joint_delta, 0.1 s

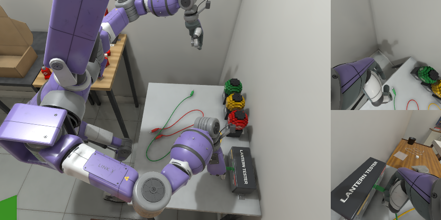R joints 113 26 -94 87 -127 97 -22, 613 -128 33, 33 19 -92, 6 -98 -18, 0, tips 18 43 106, 18 58 108, 7 44 66, -10 42 58. L joints 114 78 -67 94 -84 88 -84, 511 371 201, 8 -73 -68, -30 -67 68, 9, tips 18 -30 106, 18 -64 108, 6 -43 74, -10 -40 66. Torso joints 343. Base. Camera 430 -423 823, -6 58 -81, 100 8 -2

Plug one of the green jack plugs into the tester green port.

R516518509543513528511509t499486502i499507500m500500506r500500505 L500500500500500500500501t500500500i500500499m499500500r500500500 B500500500
